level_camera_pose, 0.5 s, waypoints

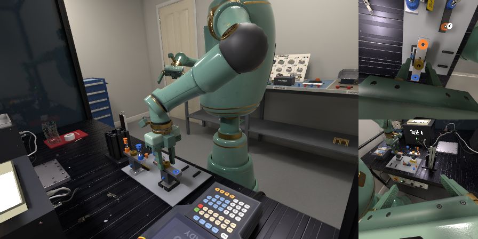R -70 154 1082, -33 53 -78, -94 -13 32, 110. L -73 350 560, 0 100 0, 76 0 65, 38. Base. Camera 450, -3 33 94, 100 8 0
R482539520467553422406487532110 L482587390500600500576500565038 B500500500

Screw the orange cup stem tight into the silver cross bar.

L482585390500600500577500564036
